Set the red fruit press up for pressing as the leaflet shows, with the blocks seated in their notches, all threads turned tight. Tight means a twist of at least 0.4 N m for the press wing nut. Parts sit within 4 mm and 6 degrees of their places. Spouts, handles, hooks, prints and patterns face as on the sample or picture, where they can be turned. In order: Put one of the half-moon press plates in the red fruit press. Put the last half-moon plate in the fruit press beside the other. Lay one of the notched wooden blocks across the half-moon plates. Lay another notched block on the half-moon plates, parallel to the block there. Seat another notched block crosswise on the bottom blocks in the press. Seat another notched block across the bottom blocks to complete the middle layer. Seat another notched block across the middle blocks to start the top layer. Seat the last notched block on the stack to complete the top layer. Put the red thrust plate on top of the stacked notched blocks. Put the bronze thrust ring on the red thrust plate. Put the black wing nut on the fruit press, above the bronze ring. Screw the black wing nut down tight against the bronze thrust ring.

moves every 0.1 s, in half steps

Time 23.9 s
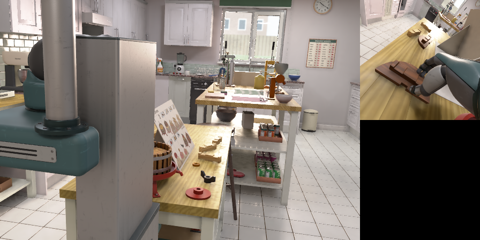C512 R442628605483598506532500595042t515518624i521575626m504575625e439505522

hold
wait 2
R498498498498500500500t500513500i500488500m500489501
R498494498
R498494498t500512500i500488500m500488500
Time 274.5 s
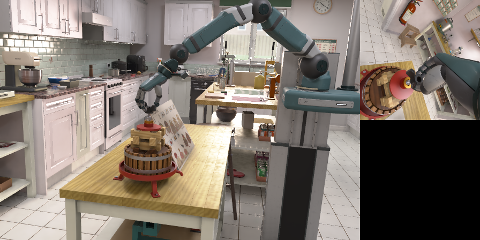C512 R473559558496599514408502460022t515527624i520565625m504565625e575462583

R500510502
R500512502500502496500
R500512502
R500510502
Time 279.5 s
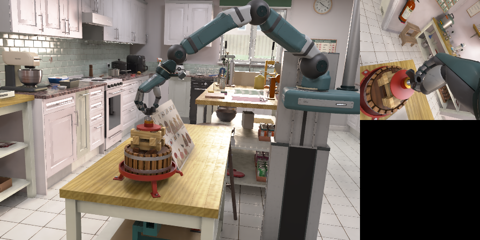C512 R473560559500599513407504463023t516527624i521565625m504565625e574463583

Rt502526491i499482494m500492497
R500498500t502527490
Rt502528490i499481493m501492497
Ri499480493
Rm501491497
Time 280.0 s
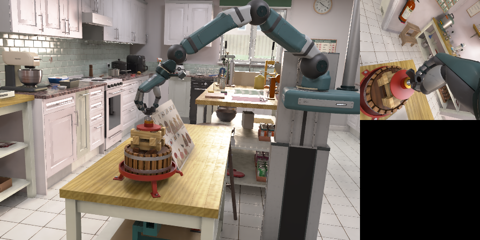C512 R473560559500599513407504463022t516527624i521565625m504565625e574464583

R500498502502498500500
R500498502504494500500t502527490i500481493m501492497
R500500500506492503500t502526491i500482494
R500500500506492503500t502525492i499483494
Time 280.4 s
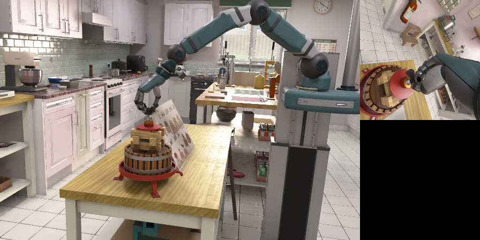C512 R472560559498599515409505460022t516527624i522565625m504565625e574464583

R502500500506492501500
R500498502506492501500t501523492i498484494m500493497
R500498500
Rt501522493
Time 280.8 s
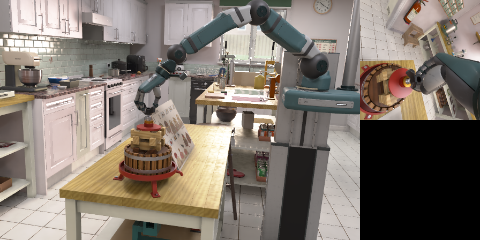C512 R472560559497598518411506455022t516527624i520565625m504565625e574464582

Rt502524492
Rt502525491i500483494
hold
Rt502526491i499482494m501492497
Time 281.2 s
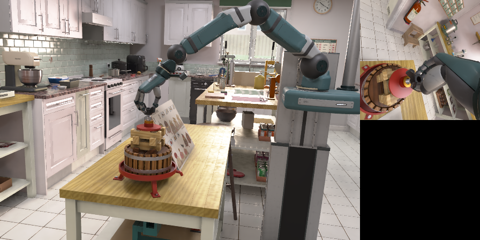C512 R472560559497598518411506455022t516528624i522565625m503565625e574464582

hold
hold
R500502500
R502506500498502500500
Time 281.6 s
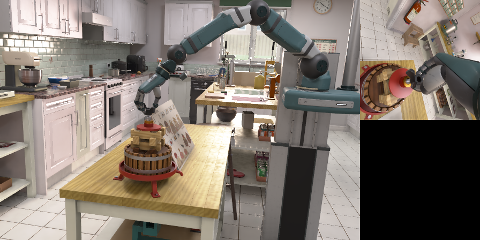C512 R472560559497598518411505455022t516528624i520565625m504565625e574464582

R502510500t501525492
R502510500498502498500
R500510500
R500510500500500500500
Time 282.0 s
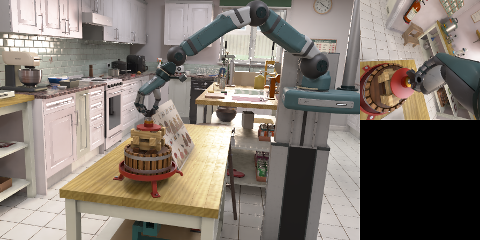C512 R473562559498598517410506457022t516527624i520565625m504564625e573465582

R500498500t502524492i500484495m501493498
R500498502
hold
hold
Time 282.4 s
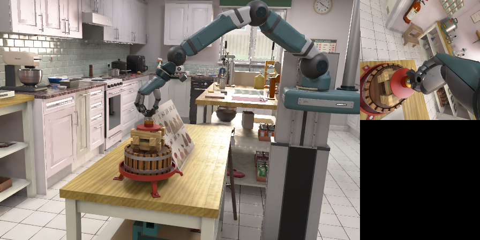C512 R473562559498598517410506456022t516527624i521565625m504565625e573465582

hold
hold
R500498500
R500496500t501522493i499485495m501493497
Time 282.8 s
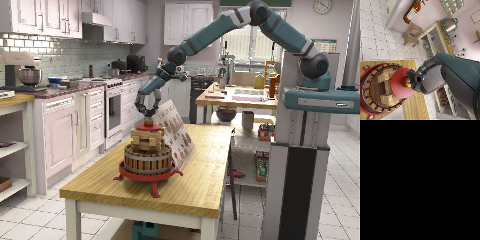C512 R473562559498598518410506456022t516527624i522565625m504565625e573465582

R500492500t501521493
R500490500i499486495m500494497
R500492500
R500494500
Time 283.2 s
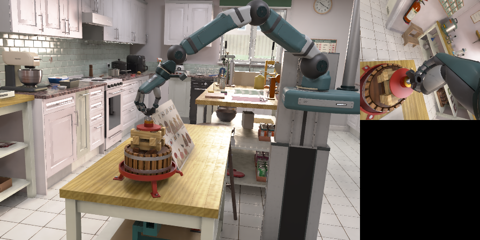C512 R473560559498598518410506456022t515527624i522565625m504565625e574464582

Rt503524492i498484494m501492497
Rt503526492i498483494
Rt503526491i498482494m501491497
Rt503527491
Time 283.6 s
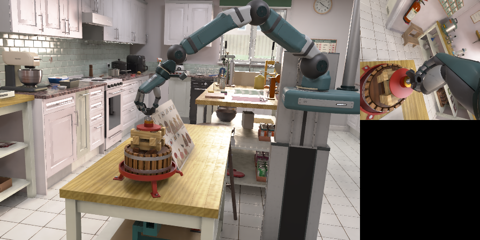C512 R473560559498598518410506456022t515527624i520565625m504565625e574464582

Rt503526491
Ri500483494m501492497
Rt502524492
Rt502523492i500484494
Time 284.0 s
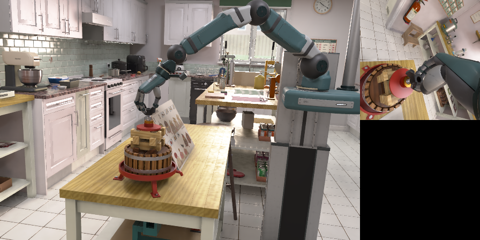C512 R473560559498598518410506456022t515527624i521565625m504565625e574464582

Rt502523493m500493497
R502502500t502522493
R502504500t502523493
R502508500t503524492
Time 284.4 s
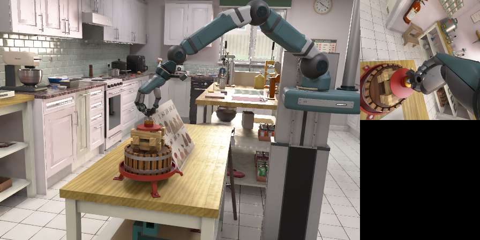C512 R473561559498598518410506456022t515527624i522564625m504565625e574464582

R500510500
R500510500
R500510500500500502500t503525491i498483494m501492497
R502512500t503527491
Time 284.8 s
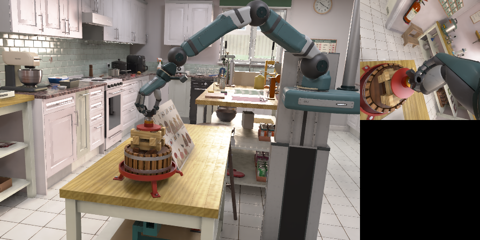C512 R473562559496598517410504456022t517526624i521564625m504564624e573465582

R498498500t502530489i499483494
R496498502500500498500
Rm500492497
hold
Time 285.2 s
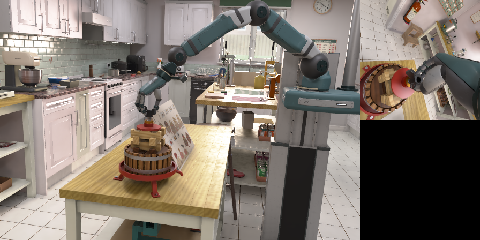C512 R473562559497598517410505456022t517526624i522564625m504564625e574464582

hold
hold
R500500500t501528490m501493497
hold
hold
hold
R500500500
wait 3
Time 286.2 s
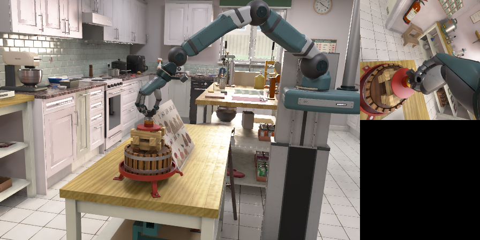C512 R473562559497598517410505456023t517526625i522565625m504564625e574464582

Rt501523493i498486496m500494498
Rt500509498i499495499m500498499
Rt500499500i500501500m500501500
Rt500497500i501503500m500503500
Rt500496500i501505500m500505500
Rt499491500i500511500m500511500
Ri499509500
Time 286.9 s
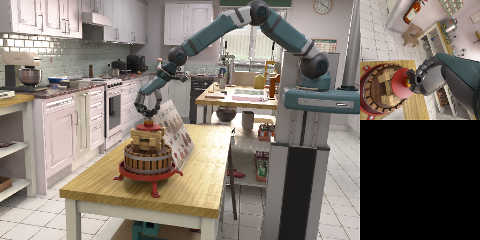C512 R473562559497598517410505456033t516521625i523570625m504570625e574464582

Rt499496500m500506500
Ri499501500
Ri499500500
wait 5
R500496500
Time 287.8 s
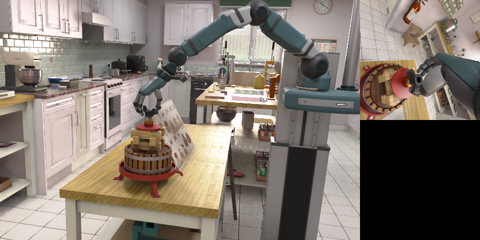C512 R473562559497598517410505456043t515517625i521576625m504576625e574464582

R498490502
R498478502
R498470502498502502500
R496464502496506504500
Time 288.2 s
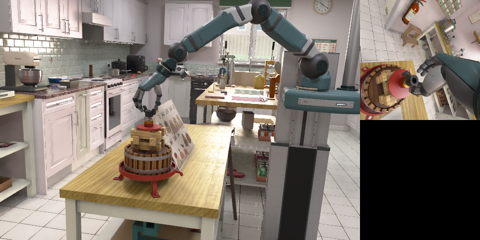C512 R472557559496599516410504457043t515517625i521576625m504576625e575462583

R494462503493508507500
R489466507489512511500
R487472509485516515500
R485482511482520517500
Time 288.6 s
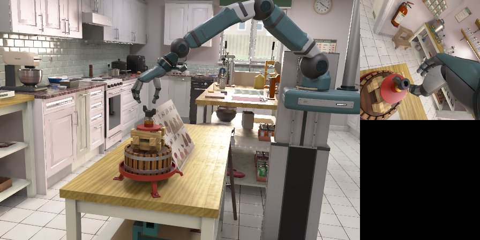C512 R470550560489599508406492467043t515517625i521576625m504576625e577459584

R483486511480520518500
R483492509482518517500
R487496509485514515500
R491498507489510511500
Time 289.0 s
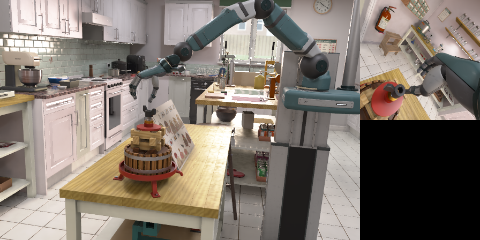C512 R466549562478598498404478480043t515517625i521576625m504576625e578457586

R494496503491506507500
R498498502
hold
R500500500500500500500
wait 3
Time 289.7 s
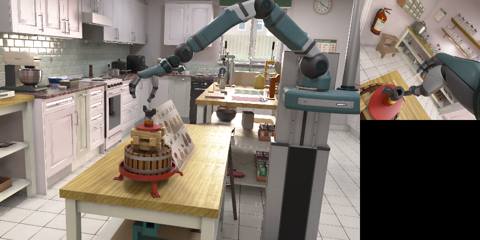C512 R466549562476597496405476483043t515517625i521576625m504576625e578457586

Rt512507500i500510500m500504501
Rt539526494i502529497m500516503
Rt552547479i504552485m500551496
Rt540563462i505553476m500567481
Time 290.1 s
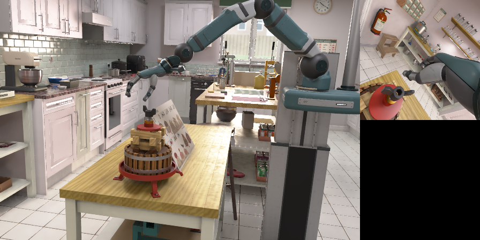C512 R466549562476597496405476483049t562548615i524615619m504609627e578457586

Rt505565454m501556475
Rt487546466i502517485
Rt489521483
Rt495504498i497495505m500497503
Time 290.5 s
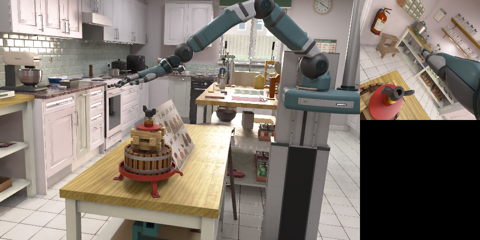C512 R466549562476597496405476483029t560602575i526641600m505651604e578457586

Rt498486510i491465524m499462521
Rt489472514i490432528m499414510
Rt477459509i494421517m501404474
Rt467457496i499439503m503433454
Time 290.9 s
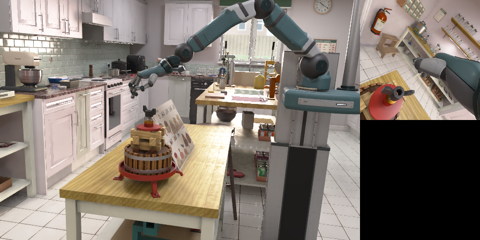C512 R466549562476597496405476483000t543571589i516569628m505556604e578457586

Rt475468494i502466495m502474462
Rt486482494i501489498m501495485
Rt495494497i500496499m500498493
R500502500t498498498i500498499m500500495
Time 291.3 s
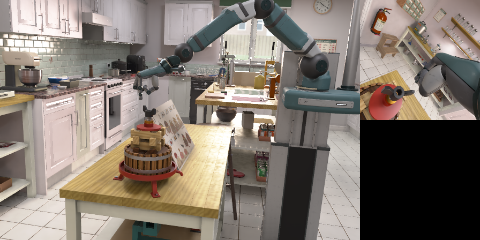C512 R466549562476597496405476483000t524546581i517549625m506544577e578457586

R502522500t498498499i500498500
R502544500i500498500
R504552504t498498499i500498500
R505542510500502500500i500499500
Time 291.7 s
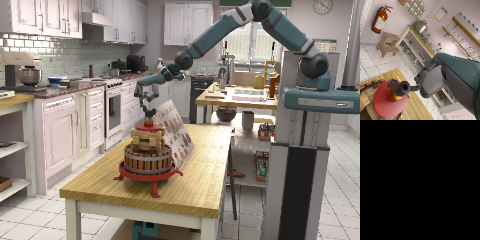C512 R466556562476597496405476483000t522545581i517548624m506544574e576460586

R512526521500504500500i500501500
R524510526500504500500i500501500
R540500524
R555500515i500502501
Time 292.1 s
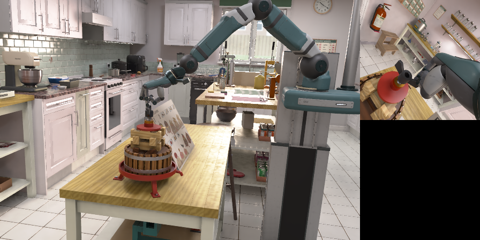C512 R472559567476597496404475485000t521544580i518546624m506544574e577458587

R557500493500498500500
R549500470500494500500
R530502452500492500500
R509502443500490498500
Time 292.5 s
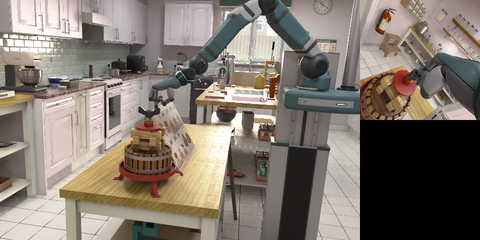C512 R481559561476597495405475481000t521544580i517549625m506544574e582454586

R485502444500492498500i499499500
R464502453500494500500
R448500475
R442502497500502500500i500501500
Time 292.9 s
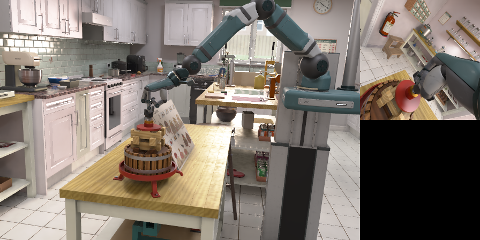C512 R474560553476597494406476477000t521544580i517546624m506544574e578458582

R448500521500506500500i499502501
R462500541500508500500
R485500555500508502500i499503501
R509502559500508502500
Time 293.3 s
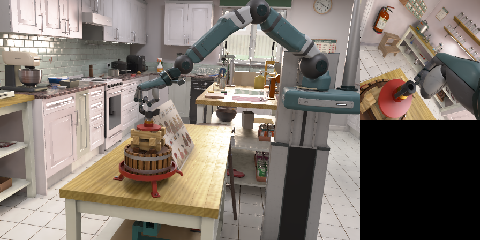C512 R467560562476597496405476483000t521544580i517548625m506544574e575462584

R532500549500508500500i499500500
R549500534i499501500
R555500509500500500500
R555502487500496500500i500497499
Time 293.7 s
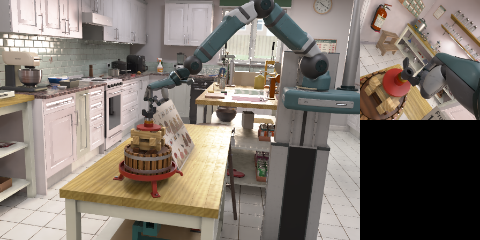C512 R476560567476597496404475485000t521544580i517548625m506544574e579456587

R541502464500492500500i499500500
R525502448500490500500i499501500
R499502442500490500500i500501500
R477502446500492498500
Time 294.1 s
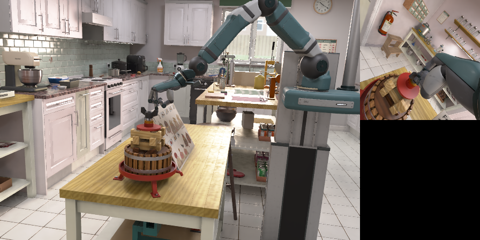C512 R480561557476597495406475479000t521544580i518546624m506544574e581455584

R457500462
R445500481i499502501
R445500507500502502500
R451502530500506502500i499503501
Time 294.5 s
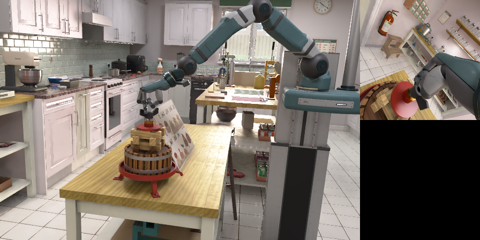C512 R470561554477597495405476478000t521544580i518545624m506544574e576461582

R472502548500508500500i499505502
R493500558500510500500
R517498554500508502500
R538500546500506500500
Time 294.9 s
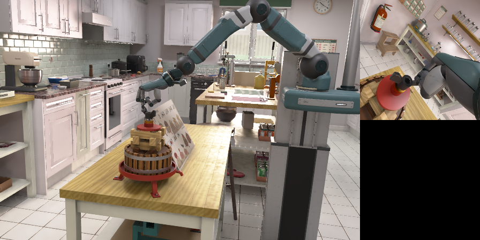C512 R469561565476597496404475484000t521544580i517549625m506544574e575461586

R552502523
R558502501500498500500
R550502476500494500500
R538502457500492500500
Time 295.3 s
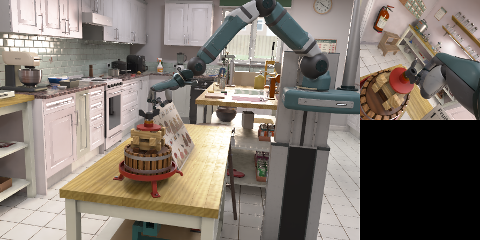C512 R480561564476597496405475483000t521544580i517550625m506544574e580455587

R515502445500490500500i500499500
R491500443500490500500
R466500451i500499500
R451502468
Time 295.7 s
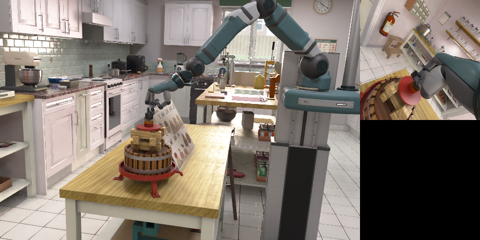C512 R476561554476597494406475478000t521544580i517547624m506544574e579457582

R445502491
R446500515500504500500
R460500539500508500500i499503501
R477500554500510500500
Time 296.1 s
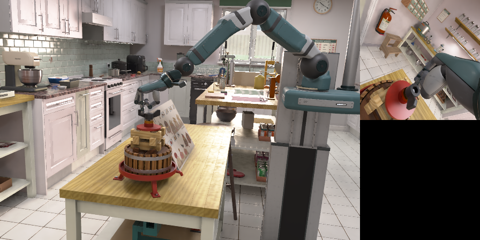C512 R467562556476597495405476480000t521544580i517546624m506544574e574463583

R503500556500508500500i499503501
R525500552500508500500
R545500536
R557502517
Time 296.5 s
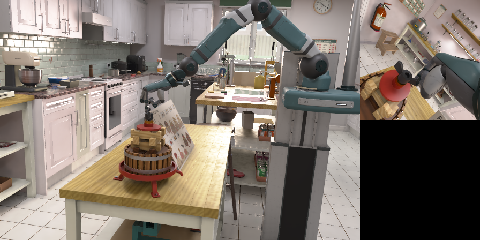C512 R473562567476597496404476485000t521544580i517550625m506544574e576460587

R555502491500496500500
R547502468500492500500i500498499
R528500452500490500500i500497499
R507502442500490500500
